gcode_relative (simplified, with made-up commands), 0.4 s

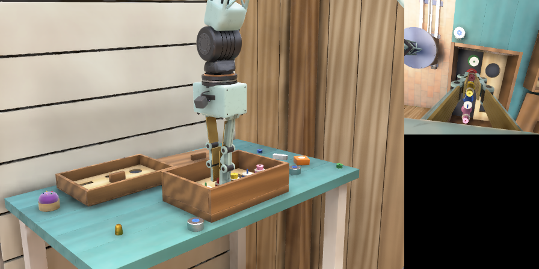R 405 -557 88, 0 0 -100, 66 -75 0, 19. Base. Camera 442 604 484, 1 -97 -24, -100 0 -2

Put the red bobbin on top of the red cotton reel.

G91 G1 X0.0 Y0.0 Z0.0 A0.0 B0.0 C0.0 S30.8
